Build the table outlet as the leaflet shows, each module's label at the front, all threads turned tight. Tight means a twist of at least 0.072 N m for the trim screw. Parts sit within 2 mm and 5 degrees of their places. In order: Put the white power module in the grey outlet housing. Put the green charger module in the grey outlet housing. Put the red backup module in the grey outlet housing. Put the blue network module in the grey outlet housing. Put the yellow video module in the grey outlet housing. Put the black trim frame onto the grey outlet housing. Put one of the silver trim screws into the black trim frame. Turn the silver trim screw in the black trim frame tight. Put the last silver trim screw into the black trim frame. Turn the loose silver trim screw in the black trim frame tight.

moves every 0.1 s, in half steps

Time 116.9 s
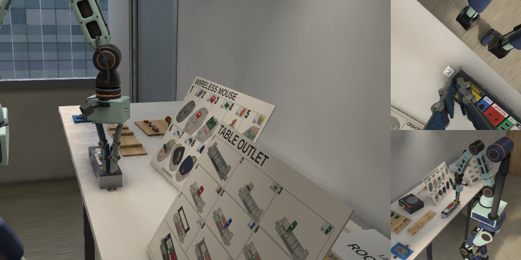C516 R447610545500600500407499536008e407462540

R502500499501612498500
R502500499501614498500
R502500499500614500500
R502498499500614500500
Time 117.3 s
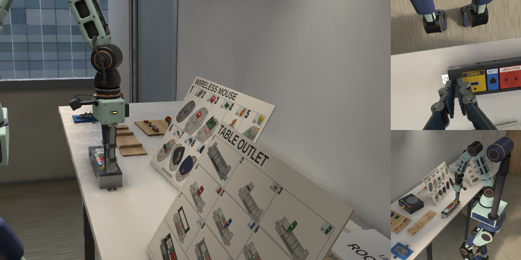C516 R447610545500600501455499589008e406463546

R502498499501614498500e488508540
R502498499499612498500
R504498499498614499500
R505498497501612498500
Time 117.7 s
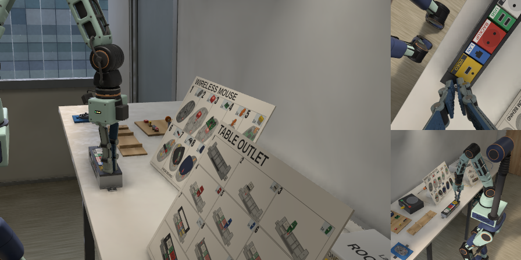C516 R447610545500600500538500593008e404465555

R505498497501612498500
R505498497501612498500
R505498497499614498500
R505498497499614498500
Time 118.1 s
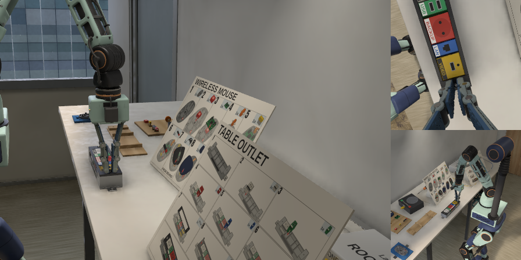C516 R447610545499600501595500532008e402467562

R505496497501612498500
R505496497501612498500
R505496497499614498500e484528554
R505496497499610498500
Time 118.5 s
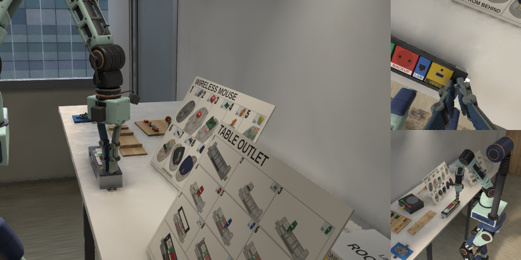C516 R447611545499600501581501441008e399472572

R507496498499586498500
R507496498501560498500
R507496498499532498500
hold
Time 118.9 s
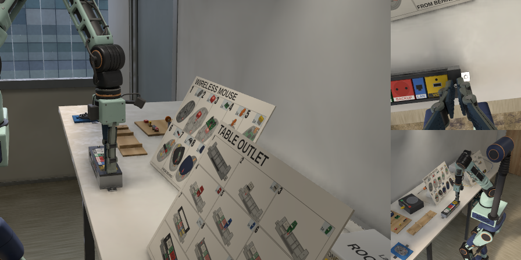C516 R447611545499600500544501410008e398476578

hold
hold
R502496499501492498510
R501498498501478498507
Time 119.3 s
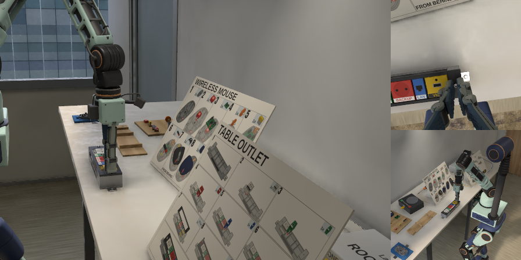C516 R447611545500600500544500410008e398475578

R501498498500442500500
R498500499498408501500e506480466
R500500500498392501500
R499500502499388502500
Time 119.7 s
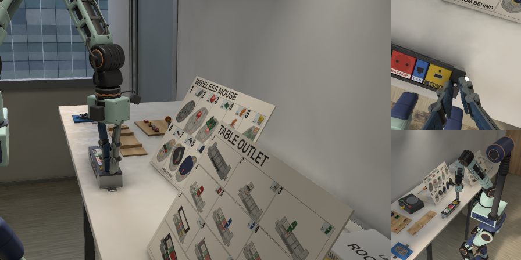C516 R447610545500600500588500452015e399471571

R500500500500388500500
R500500500500388500500
R498500499498390501500e508486465
R500500500498390501500
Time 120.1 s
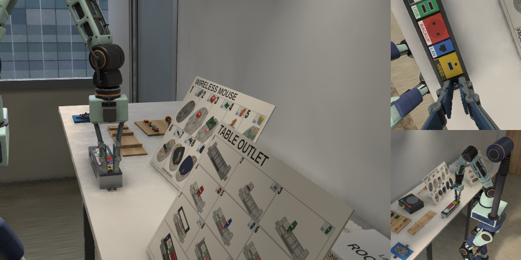C516 R447610545500600500594500534015e402467561

R500500500499388502500
R501500498500388500500
R500500500500388500500
R499500502499388502500e507492471
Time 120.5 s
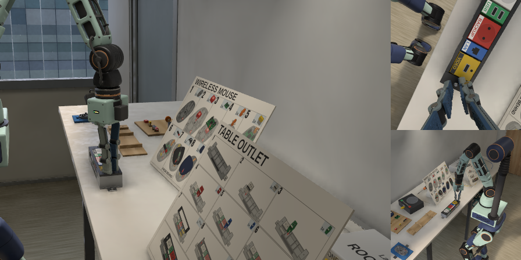C516 R447610545500600500547500588015e404464552

R500500500499388502500
R500500500500390500500
R500500500500390500500
R498500499498388501500
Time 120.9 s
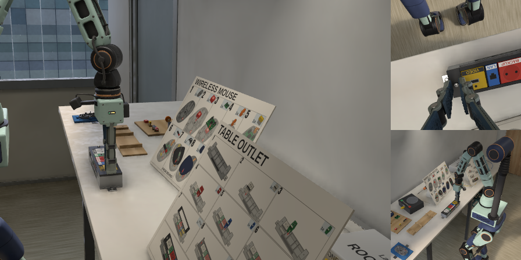C516 R447610545500600500456500590015e406463546

R500500500498388501500
R500500500500388500500
R500500500500390500500e505498476
R500500500499390502500
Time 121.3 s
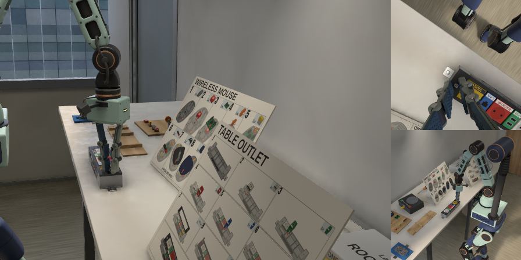C516 R447610545500600500404500527015e407462540

R499500502499390502500
R500500500500388500500
R500500500500390500500
R500500500500390500500
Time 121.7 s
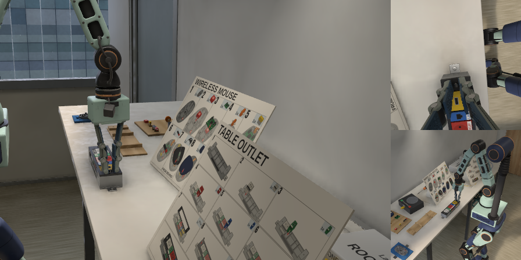C516 R447610545500600500416500446015e409462534

R500500500500390500500
R500500500500394500500
R500502500499414502500e507502485
R500504500500440500500
